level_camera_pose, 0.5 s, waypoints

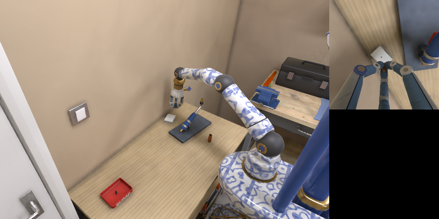R 87 845 1182, -6 100 7, -5 6 -100, 4, tips 0 -9 147, 7 5 147, -9 5 146. Base. Camera 977, 1 60 80, 100 -1 0
R522711546494600507495506400004t500500500i500500500m500500500 B500500500

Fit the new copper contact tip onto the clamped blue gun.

R540688542495600506497506400000t500511494i486490491m513493492
